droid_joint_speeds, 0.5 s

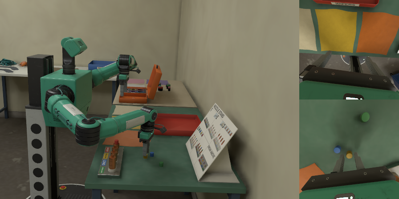R joints 82 52 -85 108 -95 91 -113, 555 -256 33, -1 -1 -100, -18 -98 1, 32. L joints 112 50 -78 135 -60 99 -91, 351 181 239, 0 0 -100, 0 -100 0, 110. Torso joints 513. Base. Camera 684 -1715 713, -8 96 -26, 99 10 5

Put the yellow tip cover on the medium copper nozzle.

[-0.05, -0.01, -0.02, -0.01, -0.05, -0.05, 0.00, 0.71, 0.00, 0.00, 0.00, 0.00, 0.00, 0.00, 0.00, 0.00, 0.000, 0.000, 0.000, 0.000]
